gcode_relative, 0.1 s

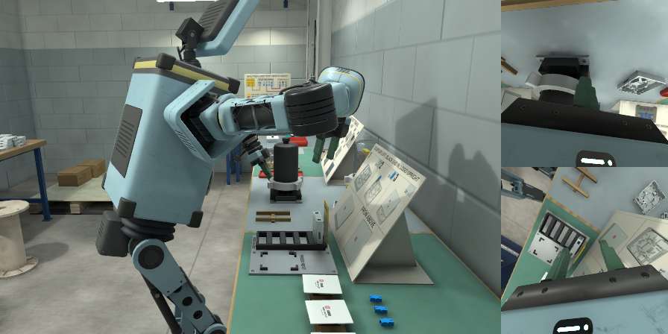R 352 -333 255, -7 25 -97, 97 26 -1, 56. L 441 120 73, 34 -39 -86, 75 66 -1, 0. Base. Camera -357 -1218 506, 45 86 -24, 88 -47 -1

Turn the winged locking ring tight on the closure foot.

T2 G91 G1 X-0.8 Y0.6 Z0.0 A0.1 B0.4 C0.2 S0.3
